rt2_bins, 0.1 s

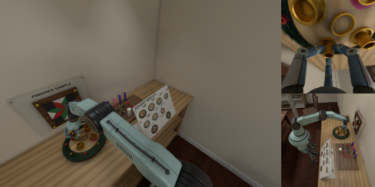R 680 179 73, 2 31 -95, -70 69 21, 24, tips 0 -20 146, 18 10 147, -17 11 147. Base. Camera 30 148 782, 56 -57 -60, -71 -70 0

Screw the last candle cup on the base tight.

0 128 128 128 127 140 90 238 128 128 128 128 128 128 128 127 128 128 128 128
